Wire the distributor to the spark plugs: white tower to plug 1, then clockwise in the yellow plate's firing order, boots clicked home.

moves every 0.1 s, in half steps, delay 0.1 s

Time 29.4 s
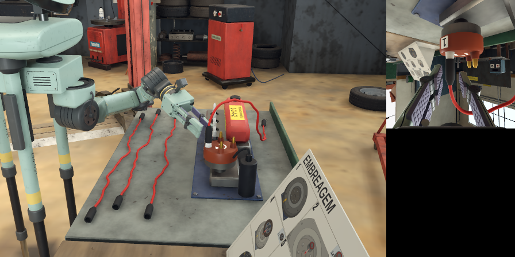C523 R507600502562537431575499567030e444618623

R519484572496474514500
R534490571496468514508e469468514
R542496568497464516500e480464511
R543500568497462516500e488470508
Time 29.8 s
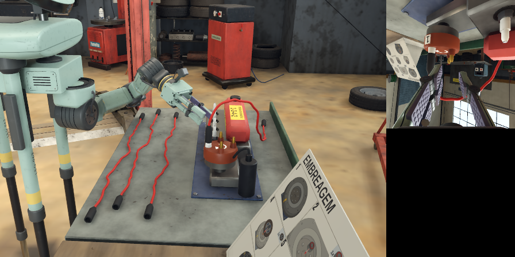C523 R512597517571541443560507580032e437613626

R548500568495462516500e493468504
R549502566495464516500
R550502568495464516500
R549502566497464516500
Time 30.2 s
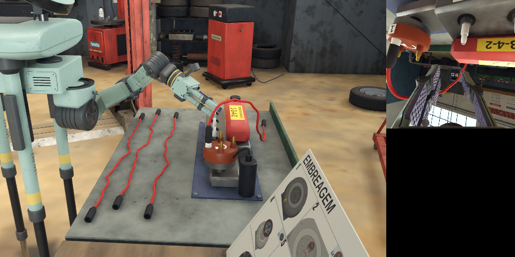C523 R522597532579549462535516592038e436607627

R549504566497462516500
R549504564497462516500
R549502564497464516500
R549502566495464516500e515454489
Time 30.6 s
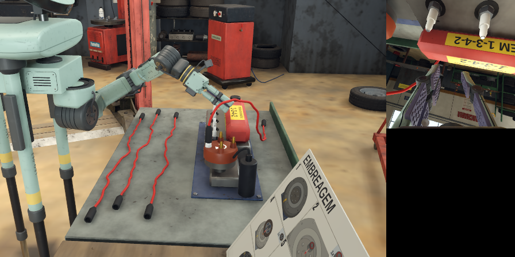C523 R533598546580558482507522597038e439599625

R547504565495464516500e517460488
R547502567497462516500e524460484
R547504565497464516500e526468483
R548502562497464516500e529466480
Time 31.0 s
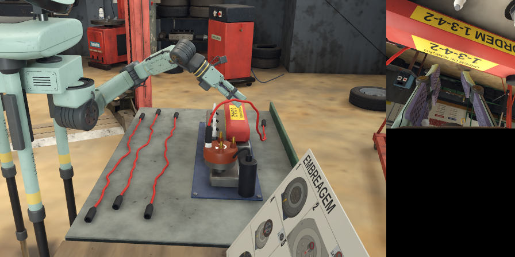C523 R543598560575567500478524595038e444591622

R547504565497464516500e532468477
R547502565497462516500e535468474
R547504565495464516500e537472471
R547504565495464516500
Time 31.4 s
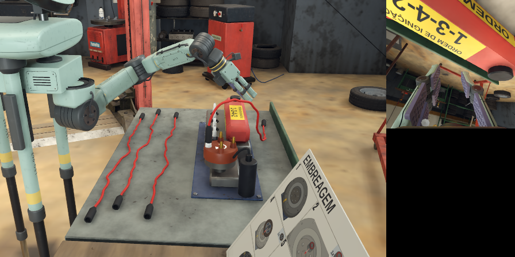C523 R553599573563575517451522584038e451585617

R546504563497464516500
R546508563499464515500
R546514563497464516500
R545520561496464514500
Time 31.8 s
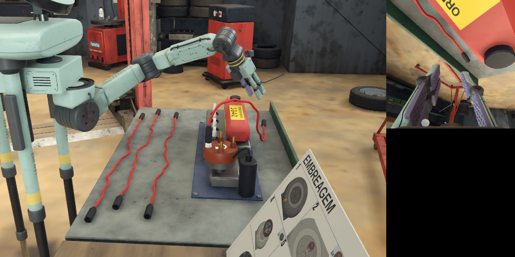C523 R563600587547583529428517568038e461581608

R545530559496464514500
R540540552497464516500
R533554544497464516500
R526564535499464515500e554514440
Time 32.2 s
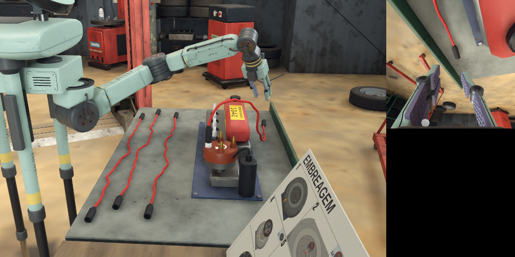C523 R572607599528589536411510545038e473582596

R516568524498468513500
R511562513497472511500
R506556506499482509500
R503546503499490504500
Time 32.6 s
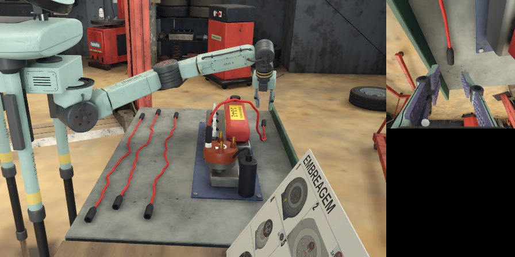C523 R575620604511592538403501524038e482587586

R501526502
hold
hold
R504518505500500500496
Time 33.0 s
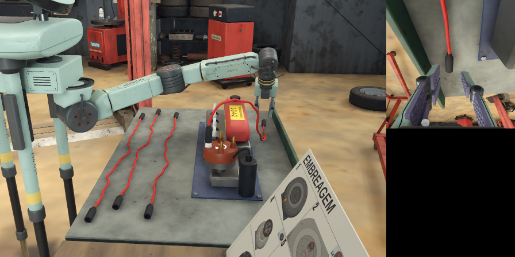C523 R575625604509592539402500521038e482589586

R508536510500500500493
R508544512
R507538508500502500500
R504532505
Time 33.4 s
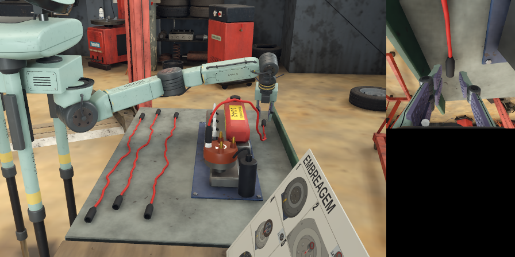C523 R577632606509592538402500521031e483593587

R501526504
R501516502
R500510500498500501500
hold
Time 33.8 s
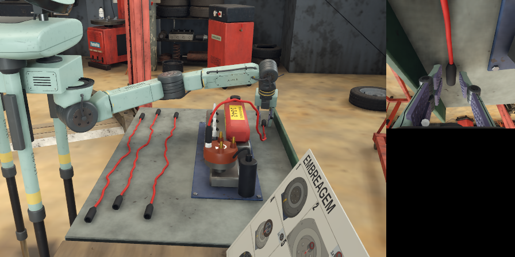C523 R577636607509592538402500522031e483595587

hold
hold
R500500500500500500469
hold
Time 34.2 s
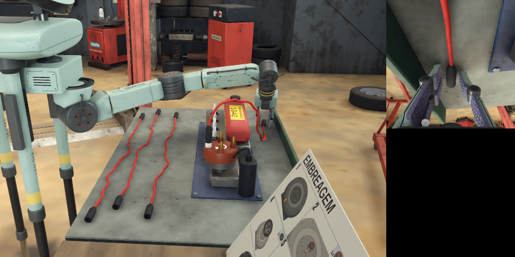C523 R577637606509592538402500522030e483595587

hold
hold
hold
hold
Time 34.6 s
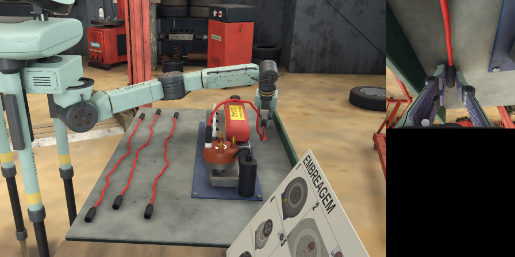C523 R577637606509592538402500522017e483595587

hold
hold
R500490500
R500470500
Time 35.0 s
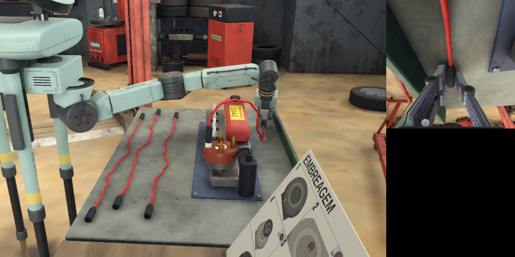C523 R577636606508592538402500522017e483595587

R500454500494494496500
R499452498485486488500e491472505
R499452498477478482500
R497454499475476481500
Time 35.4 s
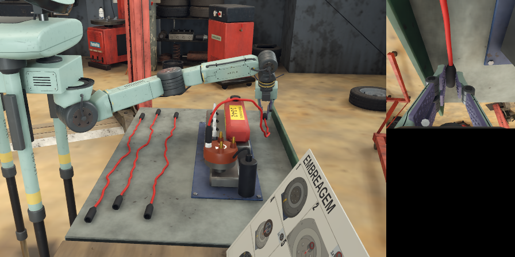C523 R577626606512595530401509513017e482590587

R497454499475476481500
R499454498475478481500
R498456501475478483500
R497456499475478483500
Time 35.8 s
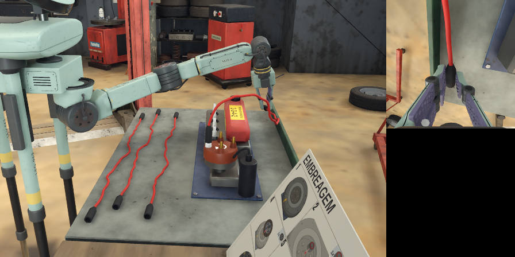C523 R577617606522596515403523493017e478587592

R497454499475476481500
R497454499475476481500
R496454499475476481500
R496454499475478481500e471494533
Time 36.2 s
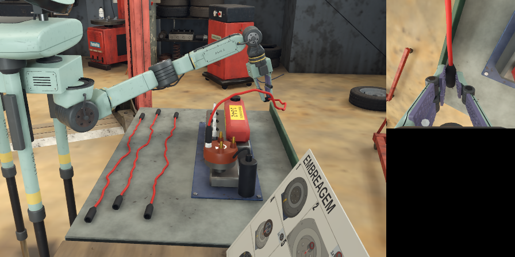C523 R576607606533594502410533471017e473586598

R496454499475478481500
R494454500475478483500
R496458499478480484500
R496466499480482485500
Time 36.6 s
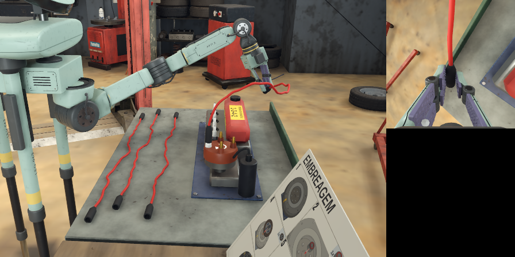C523 R575597606546589493421537451017e467586604

R496476499486486490500
hold
hold
hold
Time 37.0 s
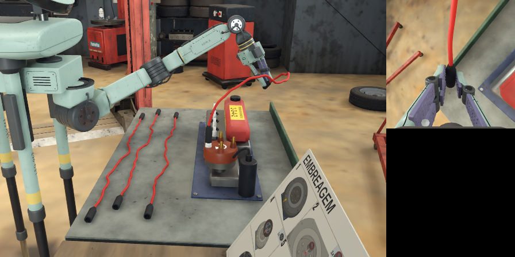C523 R574594605550586490426537444017e465587606

hold
hold
R501500502
hold
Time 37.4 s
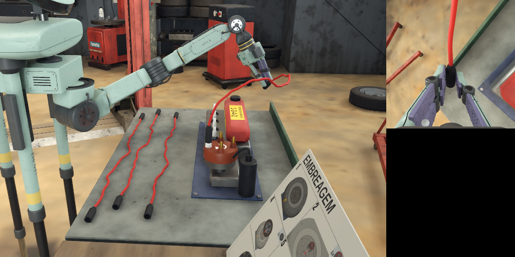C523 R574594606550586490426537444017e465587606

hold
R502500499499500498500
hold
R500500500
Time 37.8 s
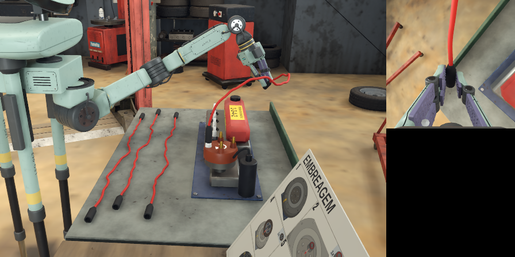C523 R575594606551586490426537444017e465587606

B499500500
B493497500
B482491500
B469484500
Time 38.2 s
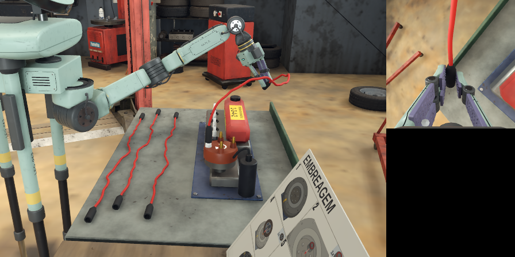C523 R572595605550586490426537444017e462587605

B459478500
B451474500
B445472500
B445472500
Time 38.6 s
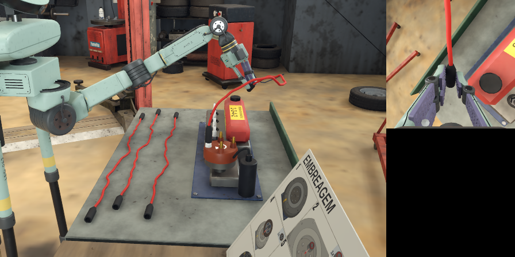C523 R551594595551586490426537444017e441587596

B447473500
B452474500
B460479500
B471485500
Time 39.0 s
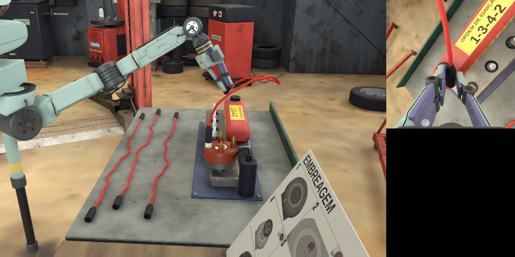C523 R529593585551585490426538444017e420587587

B482491500
hold
hold
hold
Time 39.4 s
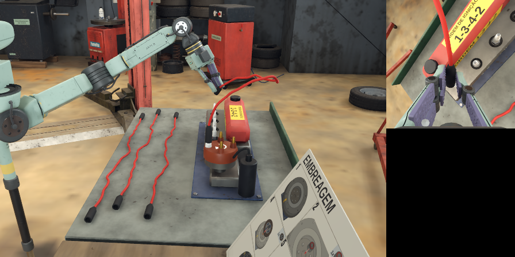C523 R525594583551586490426537444017e415587584

hold
hold
hold
hold
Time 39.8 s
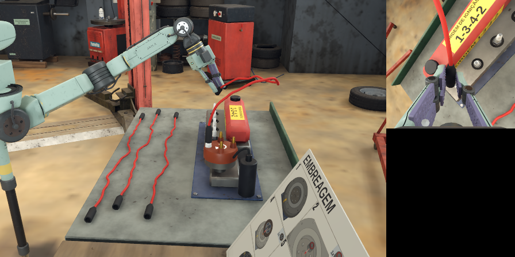C523 R525594584551586490426537444017e416587584

hold
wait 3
R500484500489490493500
R498472501480482484500
R487480506475478481500
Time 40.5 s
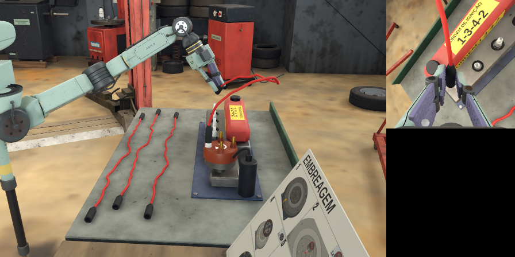C523 R525591583556582488432537437017e414588587

R482496508472476480500
R480512511472476480500
R482522508475478481500
R480526509475478481500
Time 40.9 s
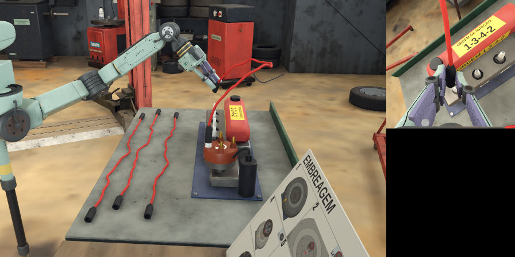C523 R521593585570570484450532420017e403601596

R480524509475478481500
R477520512475478481500e447562526
R475516513475478481500e450560521
R473506513475478481500
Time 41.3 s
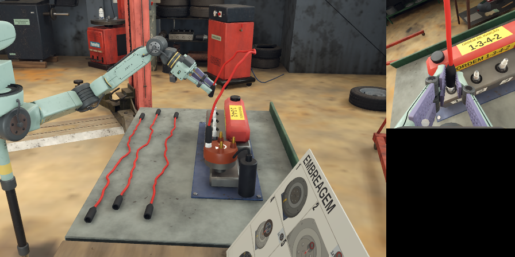C523 R516597588581556485468522408017e393615602

R473502515475478481500
R488502515475478481500
R504508511475480483500
R515512508478480484500
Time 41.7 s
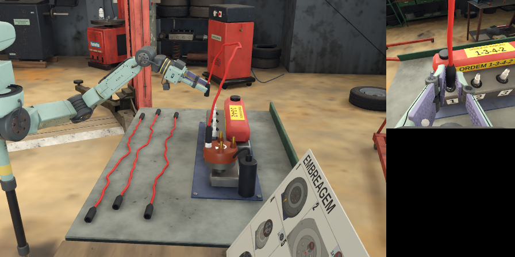C523 R513598591590542490486507401017e386627602

R520512504483484487500
R527516499491490490500
R531520498
R523514499
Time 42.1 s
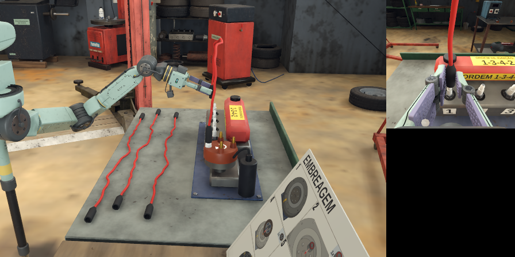C523 R518601591593535494494499400017e389634600

R508504499
hold
hold
hold
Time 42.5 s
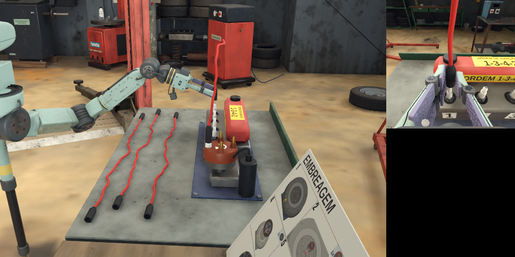C523 R519602591593535494494499400017e389634599

hold
hold
R502498499
hold
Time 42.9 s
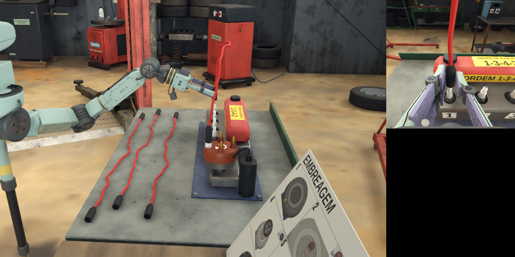C523 R519602591593535494494499400017e389634599

hold
hold
hold
hold
